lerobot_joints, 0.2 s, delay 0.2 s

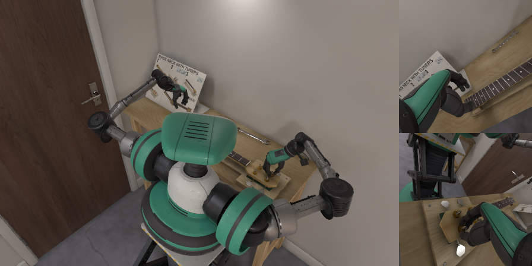R joints 100 34 -102 81 132 -79 -92, 471 -80 922, 1 1 -100, -65 76 0, 9, tips 12 33 124, 24 57 126, 6 56 126, -10 41 57, -21 41 52. L joints 113 103 -84 114 88 -75 11, 417 464 1080, -1 0 -100, -100 1 1, 33, tips 15 -23 124, 23 -71 125, 6 -71 125, -10 -40 66, -21 -39 60. Torso joints 247. Base. Camera -370 -400 1890, 56 51 -65, 68 -73 0
{"right_j1.pos": 99.7, "right_j2.pos": 34.5, "right_j3.pos": -101.9, "right_j4.pos": 80.8, "right_j5.pos": 131.7, "right_j6.pos": -78.6, "right_j7.pos": -92.2, "right_grip.pos": 9, "right_thumb_x.pos": 12.2, "right_thumb_y.pos": 32.6, "right_thumb_z.pos": 124.3, "right_index_x.pos": 24.3, "right_index_y.pos": 56.5, "right_index_z.pos": 126.0, "right_middle_x.pos": 6.3, "right_middle_y.pos": 55.8, "right_middle_z.pos": 125.7, "right_ring_x.pos": -9.6, "right_ring_y.pos": 41.1, "right_ring_z.pos": 57.3, "right_little_x.pos": -21.4, "right_little_y.pos": 40.5, "right_little_z.pos": 52.5, "left_j1.pos": 112.6, "left_j2.pos": 102.9, "left_j3.pos": -84.3, "left_j4.pos": 113.8, "left_j5.pos": 88.5, "left_j6.pos": -74.8, "left_j7.pos": 10.9, "left_grip.pos": 35, "left_thumb_x.pos": 14.7, "left_thumb_y.pos": -22.6, "left_thumb_z.pos": 124.4, "left_index_x.pos": 23.5, "left_index_y.pos": -71.1, "left_index_z.pos": 125.4, "left_middle_x.pos": 6.0, "left_middle_y.pos": -70.6, "left_middle_z.pos": 125.2, "left_ring_x.pos": -9.6, "left_ring_y.pos": -40.4, "left_ring_z.pos": 66.3, "left_little_x.pos": -21.4, "left_little_y.pos": -39.4, "left_little_z.pos": 59.8, "t1.pos": 247.1, "forward.pos": 0.0, "left.pos": 0.0, "turn_left.pos": 0.0}

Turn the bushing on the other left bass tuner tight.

{"right_j1.pos": 109.0, "right_j2.pos": 49.6, "right_j3.pos": -113.3, "right_j4.pos": 105.1, "right_j5.pos": 117.4, "right_j6.pos": -42.6, "right_j7.pos": -38.9, "right_grip.pos": 0, "right_thumb_x.pos": 18.9, "right_thumb_y.pos": 47.3, "right_thumb_z.pos": 119.7, "right_index_x.pos": 22.1, "right_index_y.pos": 48.6, "right_index_z.pos": 123.3, "right_middle_x.pos": 5.7, "right_middle_y.pos": 48.0, "right_middle_z.pos": 121.7, "right_ring_x.pos": -10.1, "right_ring_y.pos": 41.7, "right_ring_z.pos": 56.6, "right_little_x.pos": -21.2, "right_little_y.pos": 41.0, "right_little_z.pos": 51.5, "left_j1.pos": 112.4, "left_j2.pos": 102.9, "left_j3.pos": -84.6, "left_j4.pos": 113.9, "left_j5.pos": 88.3, "left_j6.pos": -74.5, "left_j7.pos": 11.0, "left_grip.pos": 35, "left_thumb_x.pos": 14.6, "left_thumb_y.pos": -22.4, "left_thumb_z.pos": 124.3, "left_index_x.pos": 23.8, "left_index_y.pos": -71.2, "left_index_z.pos": 124.9, "left_middle_x.pos": 5.9, "left_middle_y.pos": -70.7, "left_middle_z.pos": 125.2, "left_ring_x.pos": -9.6, "left_ring_y.pos": -40.4, "left_ring_z.pos": 66.5, "left_little_x.pos": -21.1, "left_little_y.pos": -39.5, "left_little_z.pos": 59.6, "t1.pos": 249.1, "forward.pos": -0.1, "left.pos": -0.2, "turn_left.pos": 0.0}
